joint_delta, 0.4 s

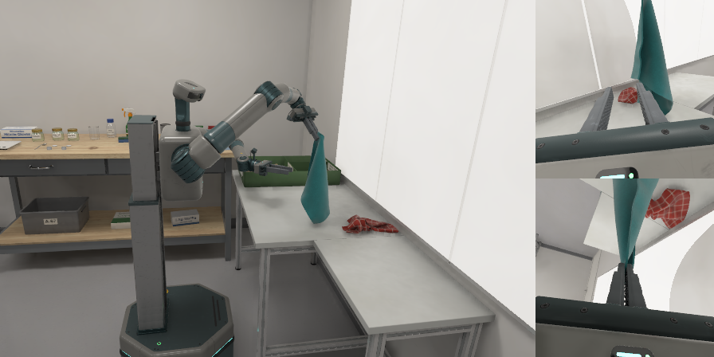R joints 131 -9 -119 66 101 -111 -57, 663 -44 1195, 29 -72 -64, 93 37 0, 3. L joints 79 58 -108 142 -35 -53 107, 576 111 987, 81 -58 1, -58 -81 3, 45. Torso joints 611. Base. Camera 79 -1640 1536, 21 93 -31, 98 -20 4

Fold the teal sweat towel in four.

R500499500499501499501497 L538361468482566323492500 B500500500
